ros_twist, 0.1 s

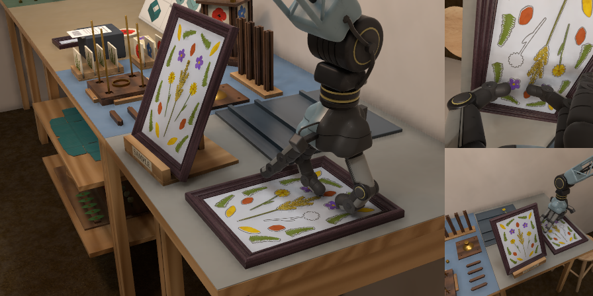R 725 -211 14, -2 6 -100, -32 95 6, 28, tips 0 -27 158, 30 121 160, 0 24 160, -30 124 157. Camera 252 -1013 560, 30 85 -44, 93 -36 -4

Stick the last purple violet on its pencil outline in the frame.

twist: {linear: {x: -0.025, y: 0.048, z: -0.007}, angular: {x: 0.10, y: 0.08, z: -0.01}}
gripper: {position: 0.028}
thumb: {thumb_x: 0.000, thumb_y: 0.000, thumb_z: 0.000}
index: {index_x: 0.000, index_y: 0.000, index_z: 0.000}
middle: {middle_x: 0.000, middle_y: 0.000, middle_z: 0.000}
ring: {ring_x: 0.000, ring_y: 0.000, ring_z: 0.000}
